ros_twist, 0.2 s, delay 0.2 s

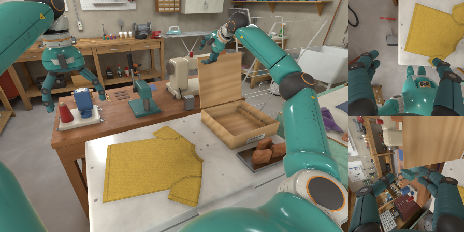R 749 -362 1212, 79 5 -61, -61 -5 -79, 50, tips 0 -34 146, 12 33 146, -12 33 147. L 524 192 1189, 0 0 -100, 1 -100 0, 116, tips 0 68 146, 12 -66 147, -12 -66 147. Base. Camera -8 133 1424, 77 -35 -53, -41 -91 0

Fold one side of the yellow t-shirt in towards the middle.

right_twist: {linear: {x: -0.095, y: 0.073, z: -0.027}, angular: {x: 0.02, y: 0.17, z: -0.05}}
right_gripper: {position: 0.033}
right_thumb: {thumb_x: 0.000, thumb_y: 0.021, thumb_z: 0.004}
right_index: {index_x: 0.000, index_y: -0.020, index_z: 0.000}
right_middle: {middle_x: 0.000, middle_y: -0.025, middle_z: 0.004}
left_twist: {linear: {x: -0.007, y: -0.005, z: -0.026}, angular: {x: 0.00, y: 0.00, z: 0.24}}
left_gripper: {position: 0.089}
left_thumb: {thumb_x: 0.000, thumb_y: -0.015, thumb_z: 0.000}
left_index: {index_x: 0.000, index_y: 0.029, index_z: -0.001}
left_middle: {middle_x: 0.000, middle_y: 0.029, middle_z: -0.001}
cmd_vel: {linear: {x: 0.000, y: 0.000}, angular: {z: 0.00}}
